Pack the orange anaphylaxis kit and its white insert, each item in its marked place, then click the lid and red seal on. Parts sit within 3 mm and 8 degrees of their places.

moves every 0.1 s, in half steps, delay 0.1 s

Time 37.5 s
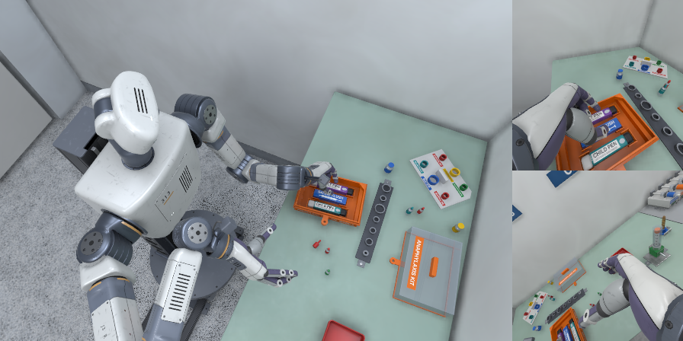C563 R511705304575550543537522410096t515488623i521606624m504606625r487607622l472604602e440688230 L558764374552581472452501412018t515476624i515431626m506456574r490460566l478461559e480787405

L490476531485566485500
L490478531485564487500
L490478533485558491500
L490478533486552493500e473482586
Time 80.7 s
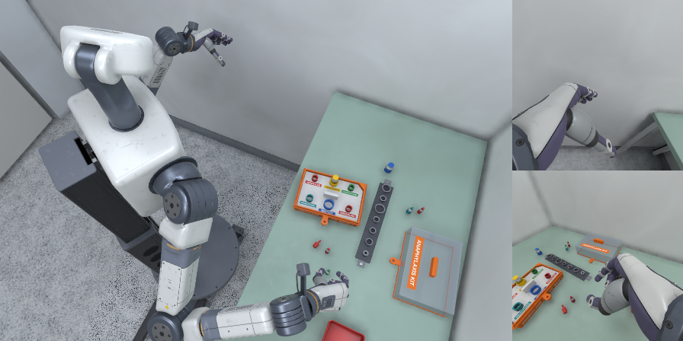C563 R545742298512577563598499482017t516524624i515569625m506543574r490540566l479540559e441742268 L467733495573567488483500401096t515512623i521394624m504394625r487393622l472396602e378763448

hold
hold
hold
R498530494500504500500
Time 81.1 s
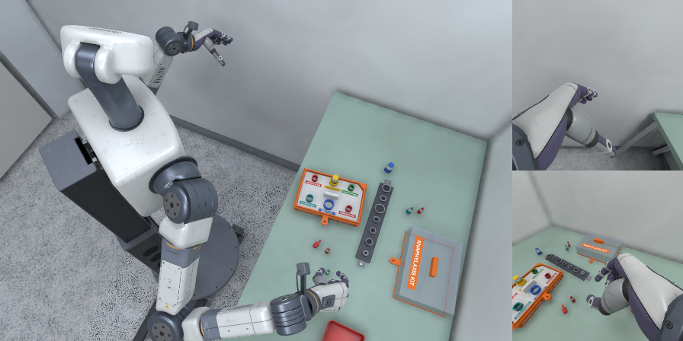C563 R545742298512577563598499483017t516524624i515569625m506543574r490540566l479540559e441742268 L466733495573567488483500401096t515512623i521394624m504394625r487393622l472396602e378763448

R499562490500510500500
R495594486500520500500t500504499i500496499m500500499
R495606486500526500500t500502500i500498500m500501500
R497606490500526500500t500505499i500496499m500500499r500500499
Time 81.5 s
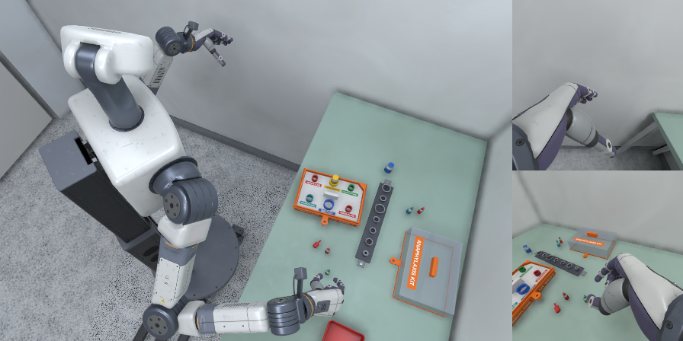C563 R545756296517577561596500473014t516526624i515568625m506543574r490540566l479540559e436746273 L467733495573567488483500401096t515512623i521394624m504394625r487393622l472396602e378763448

R500594498500522500500t500510498i501491498m500500497r500500497l500500497
R505574510500516500500t500501500i500499500m500500501r499500500l500499500e484518537
R509550519500510500500t500504499i500496499m500500499r500500499l500500499e491504511
R507526514t499494502i499505502m500500502r500500502l500500502e496498498
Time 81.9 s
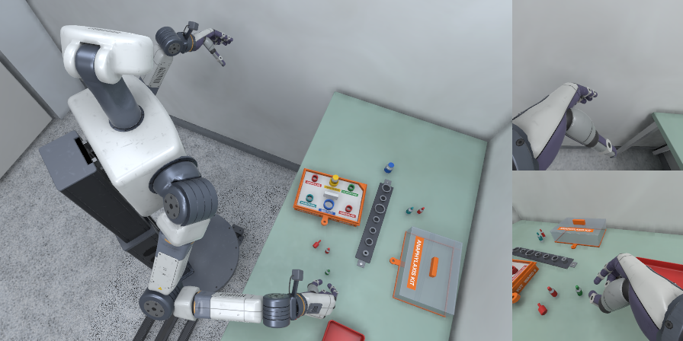C563 R546774297526577559592500460007t516532623i516564624m506543573r490540565l479539558e429752285 L467733495573567488483500401096t515512623i521394624m504394625r487393622l472396602e378763448

hold
hold
Rm500501501
hold
R503508510e502496494
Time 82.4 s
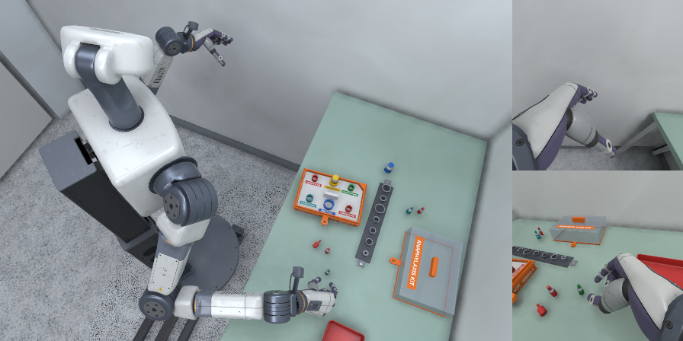C563 R546775298526577559591500459013t515527625i515567626m506543574r490540566l479539560e429752285 L467733495573567488483500401096t515512623i521394624m504394625r487393622l472396602e378763448

R512522527e507490482
R518532537e511488477
R516530535e513496487
R512524527
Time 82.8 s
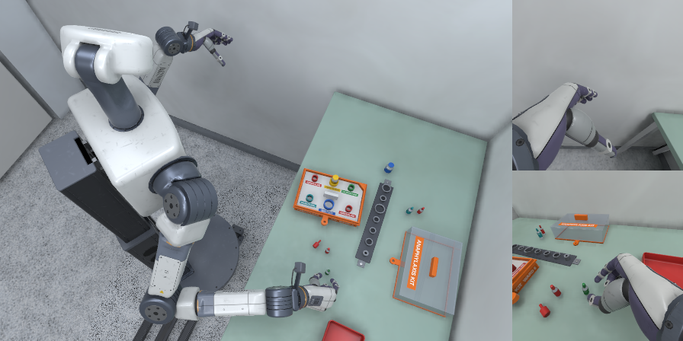C563 R548779302526577558591500459014t515527625i515567626m506544574r490540566l479539560e430750282 L467733495573567488483500401096t515512623i521394624m504394625r487393622l472396602e378763448

R509516521
R505510514t500506500i500494500
R502506506
Rt500506500i500494500
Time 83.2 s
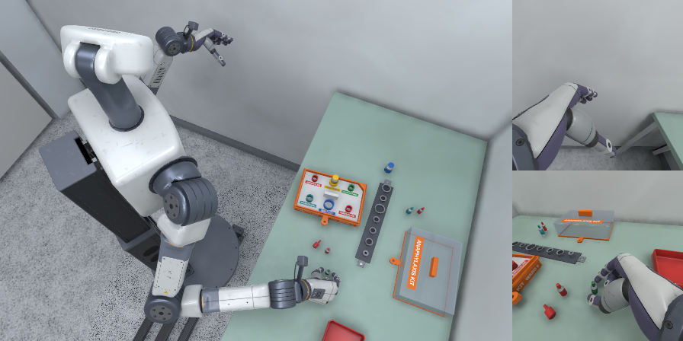C563 R550783307526577558591500459012t515528625i515566626m506544574r490540566l479539560e432752283 L467733495573567488483500401096t515512623i521394624m504394625r487393622l472396602e378763448

Rt501506500i501493500
Rt500505500i501494500
Ri501495500
Rt500506498i501493498m500500499r500500499l500500499
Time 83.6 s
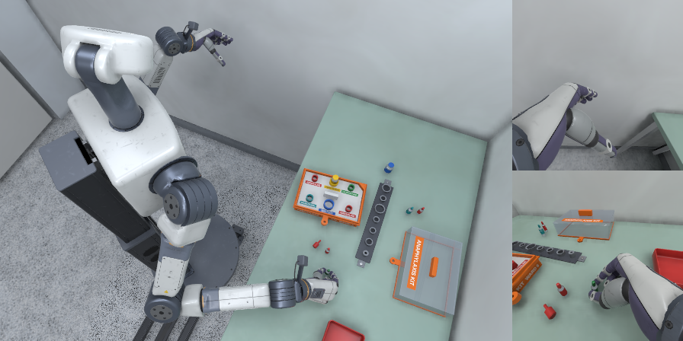C563 R550783307526577558591500459002t515534625i516559626m506544574r490540566l479539560e432752283 L467733495573567488483500401096t515512623i521394624m504394625r487393622l472396602e378763448

Rt501511495i502488495m500500497r500500497l500500497
Rt502516494i503485493
Ri502486494m500500497r500500497l501501497
Rm500500497r500500497l501501498
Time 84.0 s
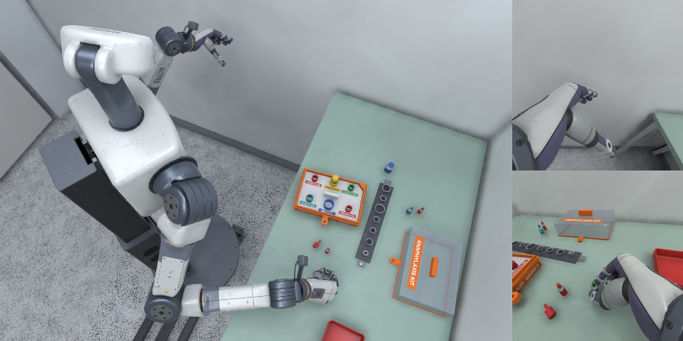C563 R550783307526577558591500459001t515535624i517557625m506544572r490540564l478539557e432752283 L467733495573567488483500401096t515512623i521394624m504394625r487393622l472396602e378763448

R500496500m500500497r500500497l501501498
R502474502t502515495m500500497r500500497l500500498
R504450506
R509442523500498500500m500500497r500501497l500500498
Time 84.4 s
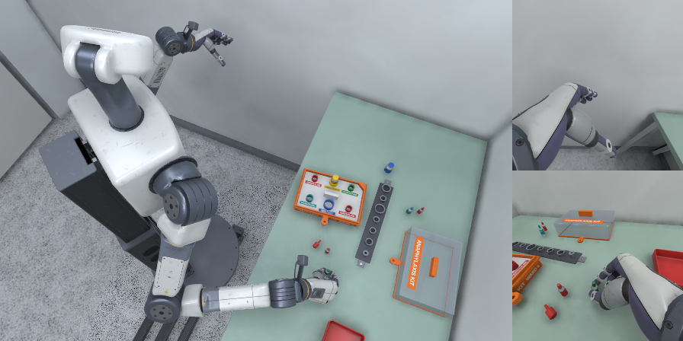C563 R550780307526577559591500459001t515535624i516557625m506544568r490540560l479540554e433752283 L467733495573567488483500401096t515512623i521394624m504394625r487393622l472396602e378763448

R515450543500496500500
R528460572502492500500m500500497l500501498
R538468597500490502500m500500497r499501498
R543472609500488502500
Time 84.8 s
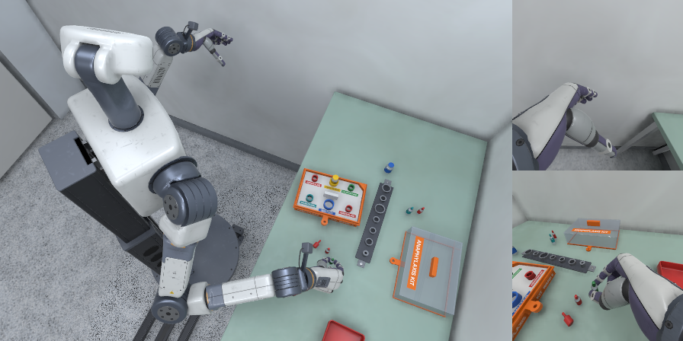C563 R553771315525576559592500462001t515535624i516557625m507544565r490541558l479541552e439754283 L466733495573567488483500401096t515512623i521394624m504394625r487393622l472396602e378763448

R545472613500488500500
R543476613500488500500m500501499r500502499l500501499
R543480613500486500500
R545488613502486500500
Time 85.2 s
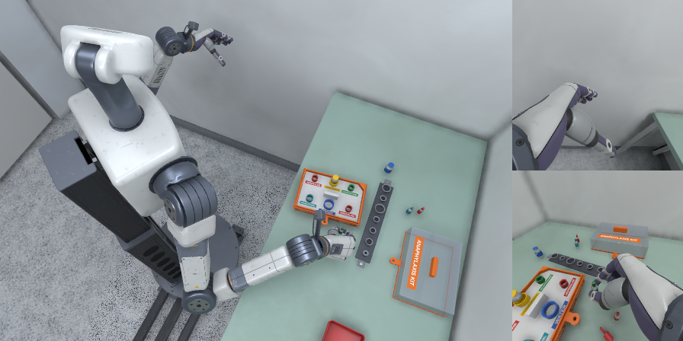C563 R562766338519577561595500470001t515535624i516557625m507545563r490542556l478542551e456761290 L467733495573567488483500401096t515512623i521394624m504394625r487393622l472396602e378763448

R545494613502486500500
R543496613500488500500
R541496609500488498500
R536502594500492500500
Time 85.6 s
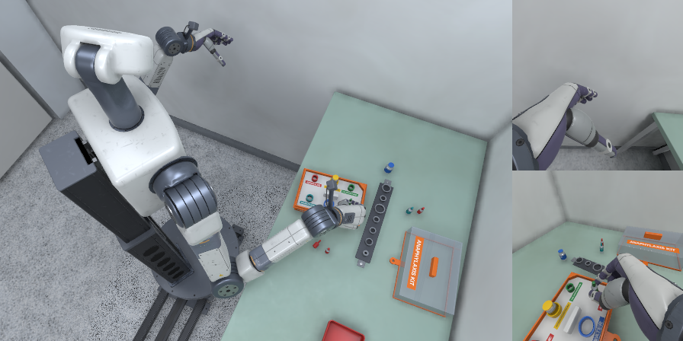C563 R571764361513577563598501479001t515535624i516557625m507545563r490543556l478542551e474764302 L467733495573567488483500401096t515512623i521394624m504394625r487393622l472396602e378763448

R528512574500494500500
R517524547
R508532527
R503522510
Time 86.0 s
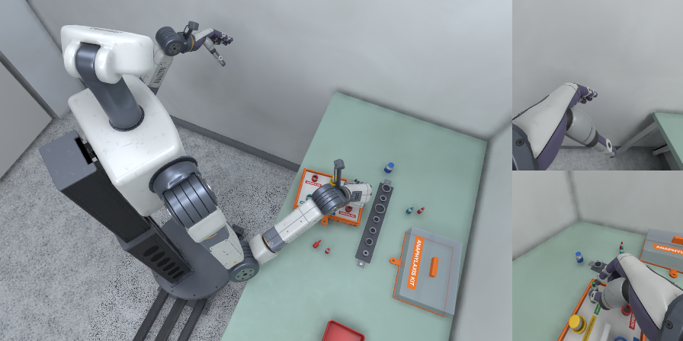C563 R577766377510577563599501484001t515535624i516557625m507545563r490543556l478542551e482765312 L467733495573567488483500401096t515512623i521394624m504394625r487393622l472396602e378763448

hold
R500502500500498500500
hold
R500500498500500500500
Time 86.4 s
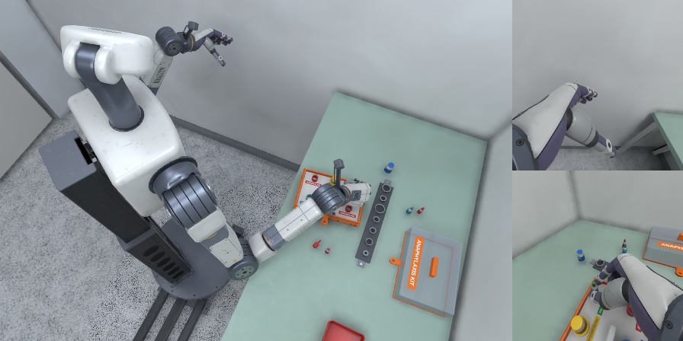C563 R577769379510577563599500484001t515535624i516557625m507545563r490543556l478542551e482765313 L467733495573567488483500401096t515512623i521394624m504394625r487393622l472396602e378763448

R500502498
R498508498
R498512498500500498500
R498514498
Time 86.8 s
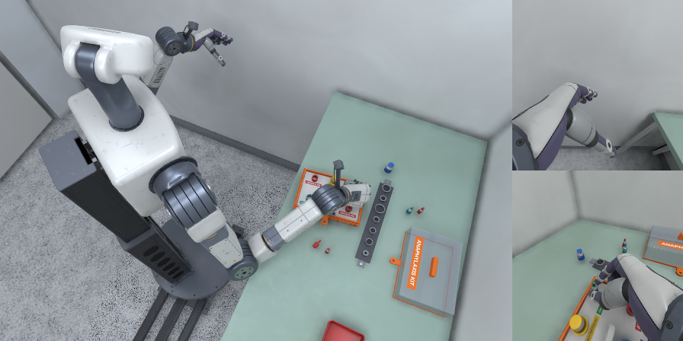C563 R577770378510577563599500484001t515535624i516557625m507545563r490543556l478542551e481765313 L467733495573567488483500401096t515512623i521394624m504394625r487393622l472396602e378763448

R500514500
R500516500
R500518500
R500518500
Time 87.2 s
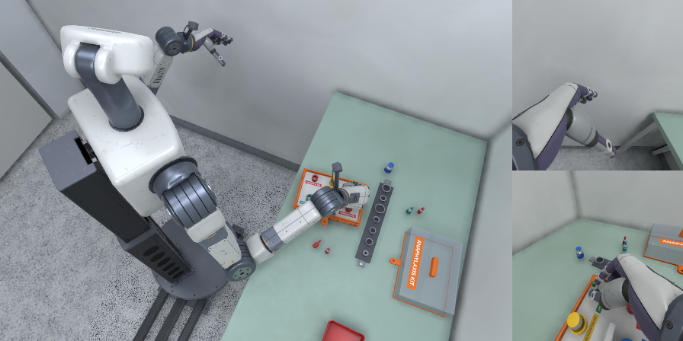C563 R577773378511577564599500484001t515535624i516557625m507545563r490543556l478542551e480765312 L467733495573567488483500401096t515512623i521394624m504394625r487393622l472396602e378763448

R500514500
hold
hold
hold
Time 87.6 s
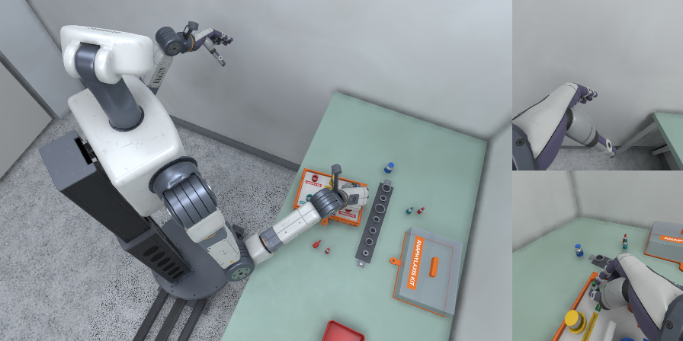C563 R577775378511576564599500484001t515535624i516557625m507545563r490543556l478542551e479766312 L467733495573567488483500401096t515512623i521394624m504394625r487393622l472396602e378763448

Rt501508498i501494498
Rt501500500i500499500
Rt500498500i500502500
Rt500496500i500504500
Rt499495500i499506500m500500502r500499502l500499501
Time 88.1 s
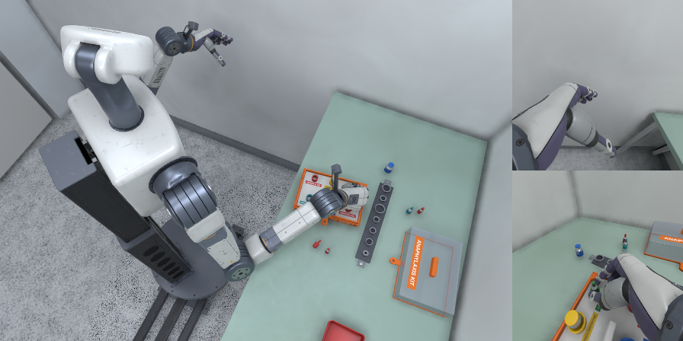C563 R577775378511576564599500484005t515533625i516559625m507545563r490543556l478542551e479766312 L467733495573567488483500401096t515512623i521394624m504394625r487393622l472396602e378763448

Rt500496500i499505500m500498506r500496504l501497503
Rm500499504r500499505l501498506
Rm500499507r500499503l501498505
R500496500r500501504l500500502
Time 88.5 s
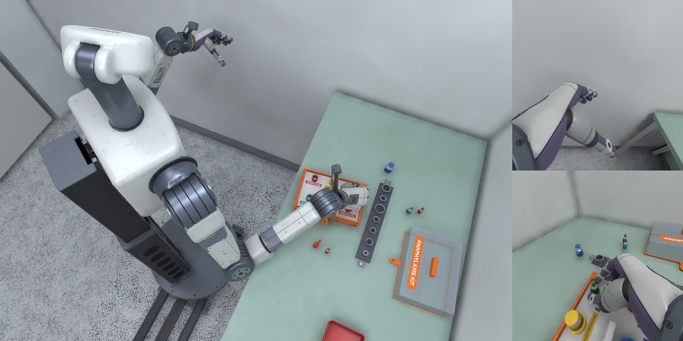C563 R577775378511576564599500484011t515529625i515565625m507544567r490541560l479540555e479766312 L467733495573567488483500401096t515512623i521394624m504394625r487393622l472396602e378763448

R500486500m499500505r500500504l500500502
R500474500
R500464500m500500502r500500502l501499502
R500462500r500500502l500500502
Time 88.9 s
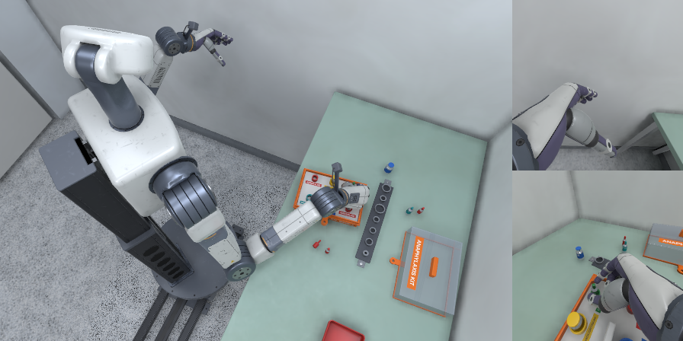C563 R577772378511577563599500484011t515528624i515565625m506543573r490541564l478539558e479765312 L467733495573567488483500401096t515512623i521394624m504394625r487393622l472396602e378763448

R500466500m500500501r500499501
R500478500r500499501l500500501
R500490500
hold
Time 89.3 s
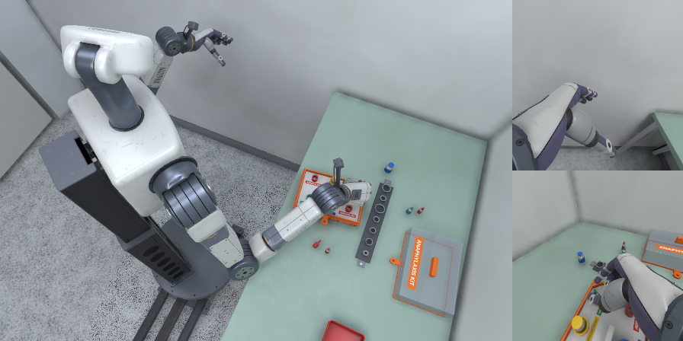C563 R577766378511577563599500484011t515528624i515565625m506543574r490540566l478539560e482765313 L467733495573567488483500401096t515512623i521394624m504394625r487393622l472396602e378763448

hold
hold
R525498480502510500500
R553494457504522500500t500496500i500504500
R578492441508540498500
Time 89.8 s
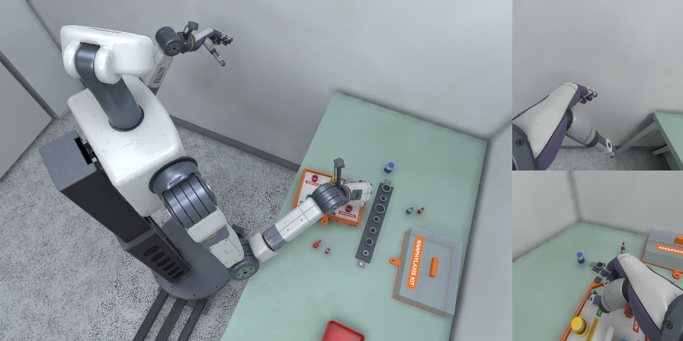C563 R579766377512576564598500482011t515528624i515565625m506543574r490540566l478539560e483765313 L466733495573567488483500401096t515512623i521394624m504394625r487393622l472396602e378763448

R588494431512556495500t500497500i500503500e513502547
R590500429512568493500e513502555
R590508429512570493500e523496544
R586514439510562493500e534488526
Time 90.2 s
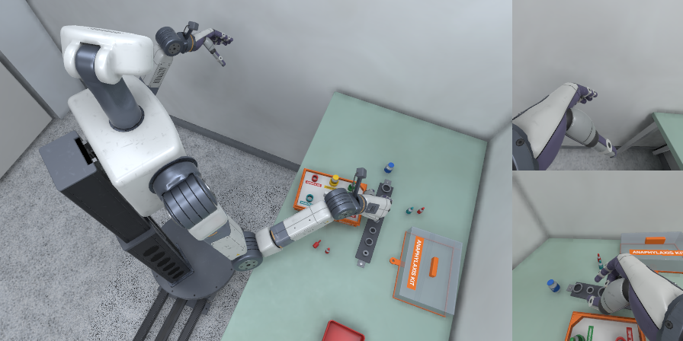C563 R597764364536571561586500449016t515525625i515569625m506543574r490540566l478539560e486765321 L467733495573567488483500401096t515512623i521394624m504394625r487393622l472396602e378763448

R579518451506550492500e538486528
R568522472502536492500e534486538
R550524495502522494500
R528516506500510498500
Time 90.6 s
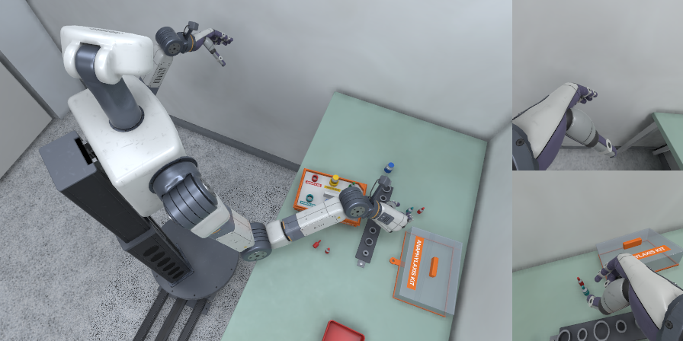C563 R614767353559565548563500422016t515525624i515569625m506543574r490540566l478539560e493762327 L467733495573567488483500401096t515512623i521394624m504394625r487393622l472396602e378763448

R510508505500504500500
hold
hold
hold
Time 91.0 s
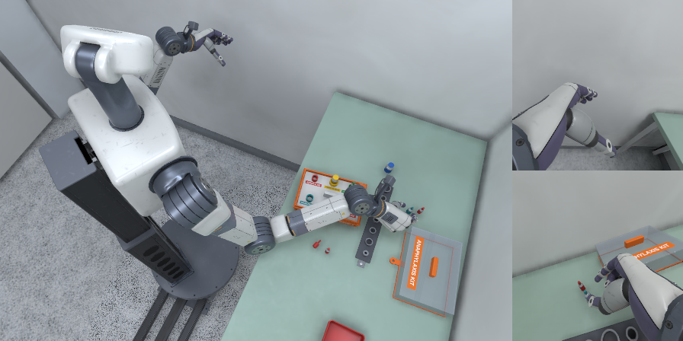C563 R617770354561565545559500419016t515525624i515569625m506543574r490540566l478539560e495761330 L467733495573567488483500401096t515512623i521394624m504394625r487393622l472396602e378763448

R515514513e514494497
R532530526e528486498
R534540526500502498500e530484504
R527544520
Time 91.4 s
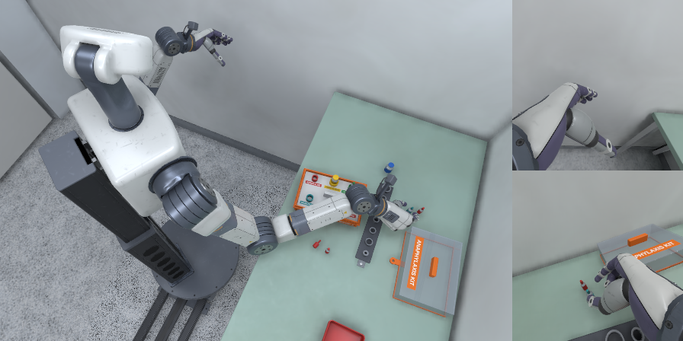C563 R620772356562565545559500419016t515525624i515569625m506543574r490540566l478539560e498760330 L466733495573567488483500401096t515512623i521394624m504394625r487393622l472396602e378763448

R515540511500500500500
R506534504
R502524500
R500518500
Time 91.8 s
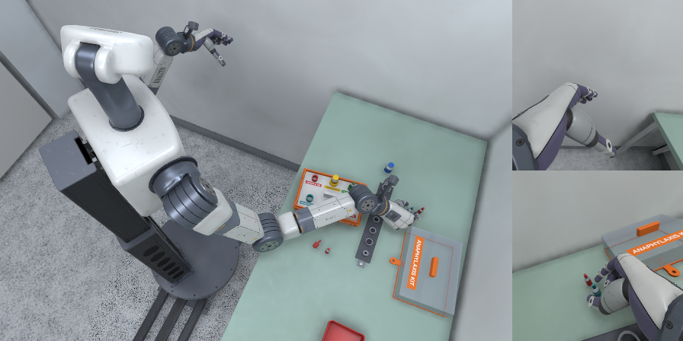C563 R624780359562564545559500419016t515525624i515569625m506543574r490540566l478539560e501758332 L467733495573567488483500401096t515512623i521394624m504394625r487393622l472396602e378763448

hold
hold
hold
Rt500506500i500495500
R500502500
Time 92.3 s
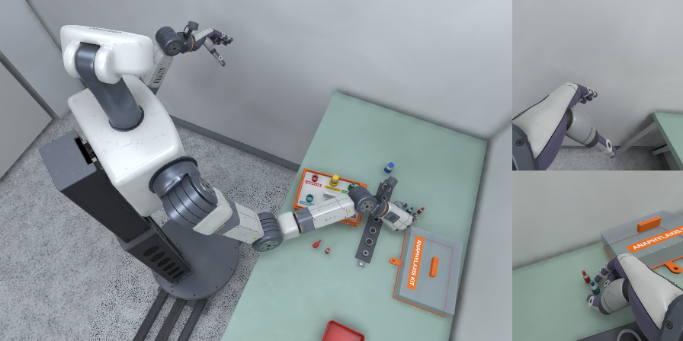C563 R624783359562564545559500419016t515525624i515569625m506543574r490540566l478539560e500758332 L467733495573567488483500401096t515512623i521394624m504394625r487393622l472396602e378763448

Rt500506500i500495500
Rt500505500i500494500
Rt500505500i500494500
Rt500505500i501494500
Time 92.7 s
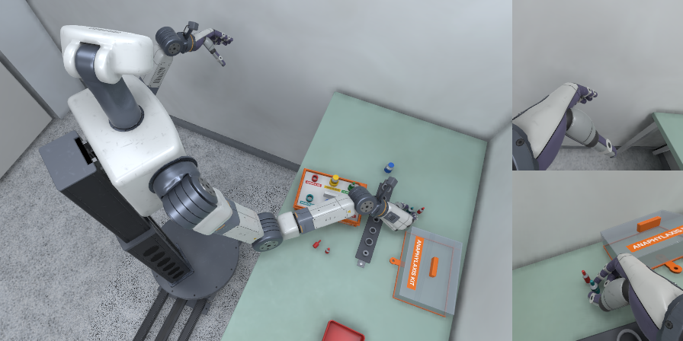C563 R624783359562564545559500419006t515532625i515563626m506543574r490540566l478539560e500758332 L467733495573567488483500401096t515512623i521394624m504394625r487393622l472396602e378763448

Rt500503499i501496499
Rt500508497i501491497m500500498r500500498l501500498
Rt501514495i502487495m500500497r500500497
Rt501515495i502487495m500500497r500500497l501500497
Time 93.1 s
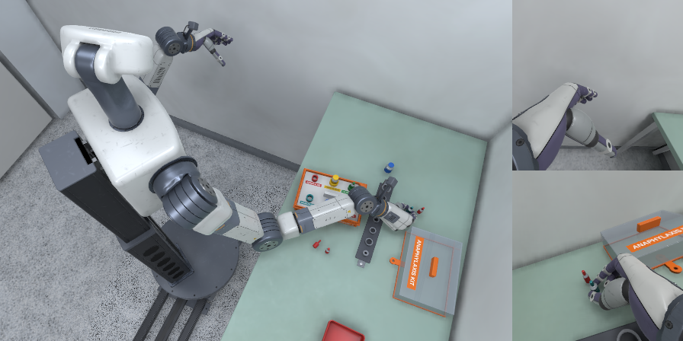C563 R624783359562564545559500419004t515533625i516560626m506543574r490540566l479539559e500758332 L467733495573567488483500401096t515512623i521394624m504394625r487393622l472396602e378763448

Rt502516495i503486495m500500497r500500497
Ri502486495m500500497r500500497l501500497
Rm500500497r500500497
Rm500500497r500500497l500500498
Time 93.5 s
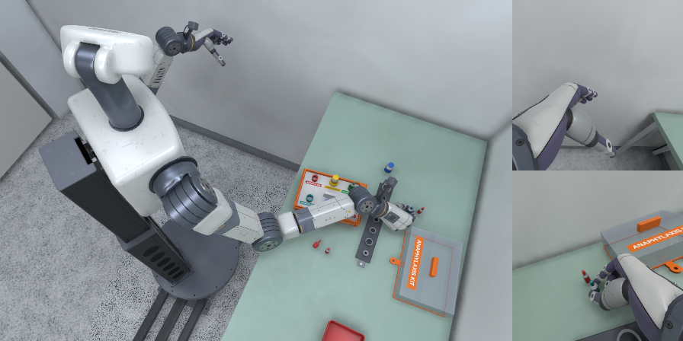C563 R624783359562564545559500419003t515534624i516559625m506544570r490540562l479539556e500758332 L467733495573567488483500401096t515512623i521394624m504394625r487393622l472396602e378763448

Rm500500497r500500497l500500498
hold
Rm500500497r500501498l500501498
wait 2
R496472500500498500500m500501498r499501499l500501499
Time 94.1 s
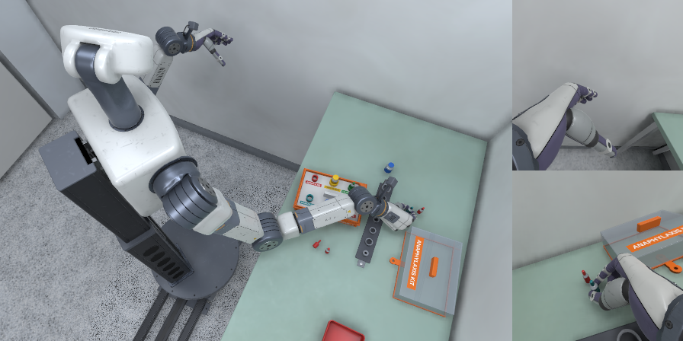C563 R624783359562564545559500419003t515534624i516559625m506544565r491540557l479540552e500758332 L467733495573567488483500401096t515512623i521394624m504394625r487393622l472396602e378763448

R490444499500496500500
R472436502500492500500
R448450505500484500500r500502499l500501500
R415462507500474500500e446526435
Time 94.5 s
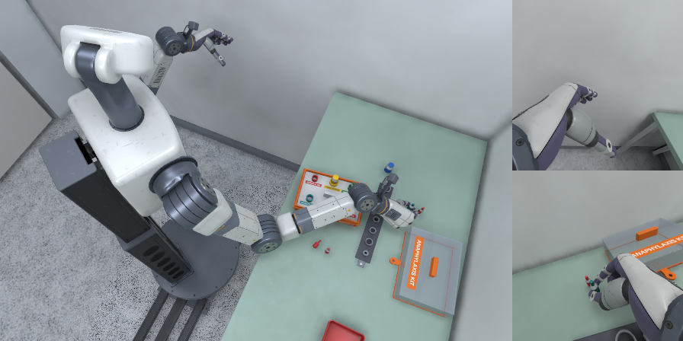C563 R622774359561564547561500421003t515534624i516559625m506545563r490541556l478541551e499759330 L467733495573567488483500401096t515512623i521394624m504394625r487393622l472396602e378763448

R391468509500464500500e431526410
R377472511500454500500e428516391
R375474512500448500500e435500380
R375478512502444500500e442482370
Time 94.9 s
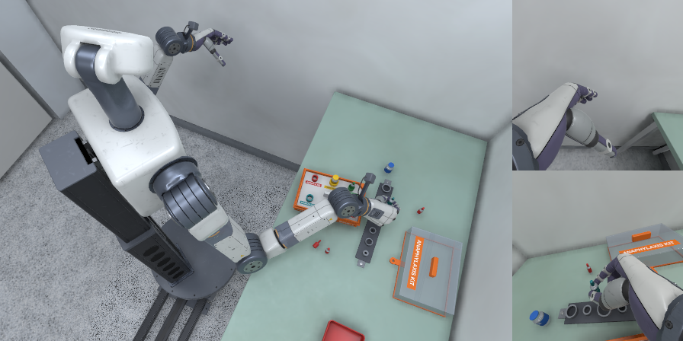C563 R601767361549564559577500437003t515534624i516559625m506545563r490543556l478542551e487764314 L467733495573567488483500401096t515512623i521394624m504394625r487393622l472396602e378763448

R377482515502444500500e450466369
R375490514502444500500
R377496515500444500500
R375498514500448502500
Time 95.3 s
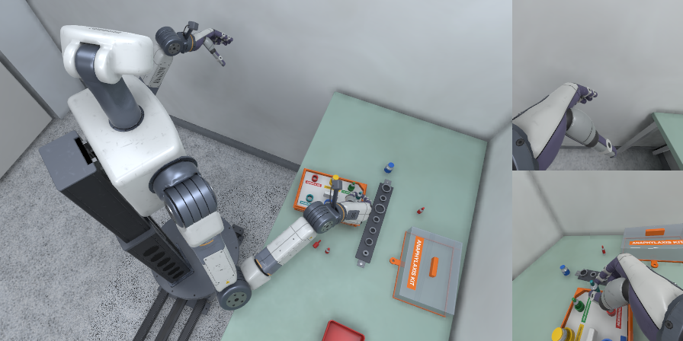C563 R575764365523564573595499470003t515534624i516559625m506545563r490543556l478542551e475758289 L467733495573567488483500401096t515512623i521394624m504394625r487393622l472396602e378763448

R379500515502454502500
R393504513502464502500
R415512511502474500500
R443524507502482500500
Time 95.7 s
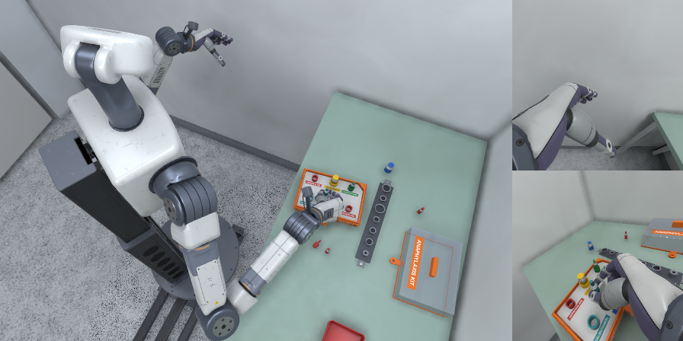C563 R547764368497564577600500503003t515534624i516559625m506545563r490543556l478542551e466746269 L466733495573567488483500401096t515512623i521394624m504394625r487393622l472396602e378763448

R468534504500488500500
R488526501
hold
hold
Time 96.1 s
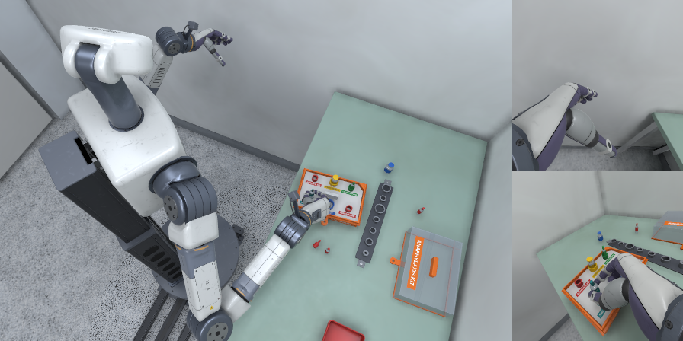C563 R541769369492564576599500510003t515534624i516559625m506545563r490543556l478542551e465744267 L467733495573567488483500401096t515512623i521394624m504394625r487393622l472396602e378763448

hold
R498504498502500502500
R498508498
R498512500500500502500
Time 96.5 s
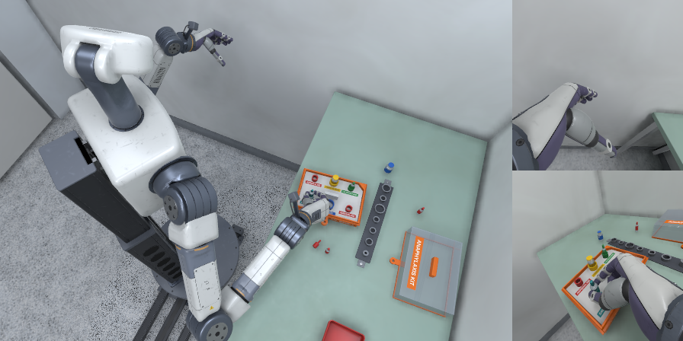C563 R541770368492564577599501510003t515534624i516559625m506545563r490543556l478542551e465744267 L467733495573567488483500401096t515512623i521394624m504394625r487393622l472396602e378763448

R500512502
R500514500
R500518500
R500520500
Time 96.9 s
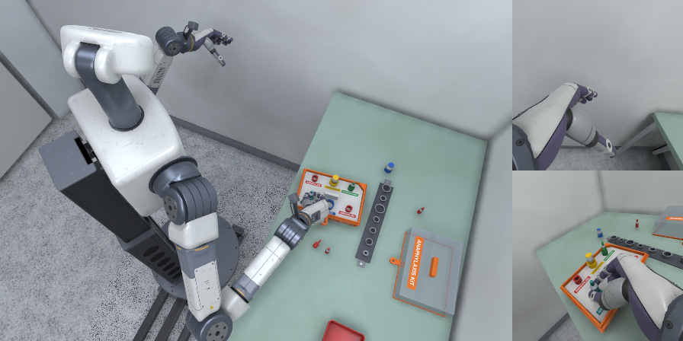C563 R540772369491564576599501510003t515534624i516559625m506545563r490543556l478542551e464744267 L467733495573567488483500401096t515512623i521394624m504394625r487393622l472396602e378763448

R500516500
R500510500
hold
hold
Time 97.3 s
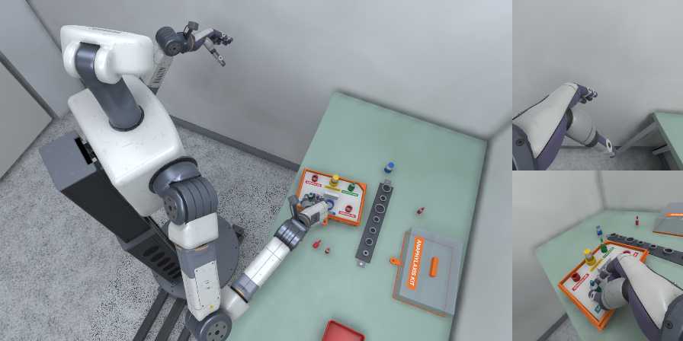C563 R540775369491564576599501510003t515534624i516559625m506545563r490543556l478542551e464745268 L467733495573567488483500401096t515512623i521394624m504394625r487393622l472396602e378763448

hold
Rt501508498i501493498
Rt500501500i500499500
Rt500498500i500502500
Rt500496500i500504500
Rt500494499i499506499m500500502r500499502l500499501
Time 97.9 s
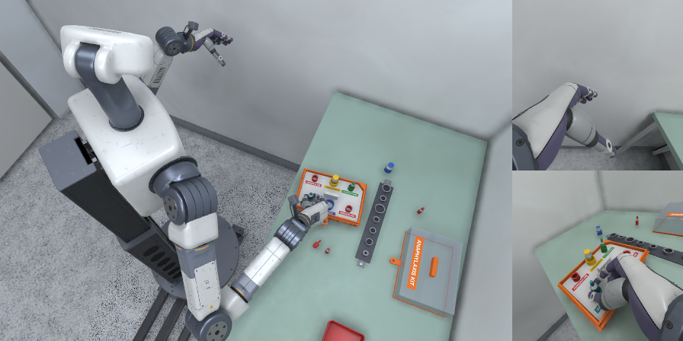C563 R540775369491564576599501510006t515532625i516561626m506545563r490543556l478542551e464745268 L467733495573567488483500401096t515512623i521394624m504394625r487393622l472396602e378763448

Rt500495500m500497504r500497503l500500503
Rt500498500m500500505r500498506l500499504
Rm500498505r500499504l501497504
R500494500m500500507l501498504
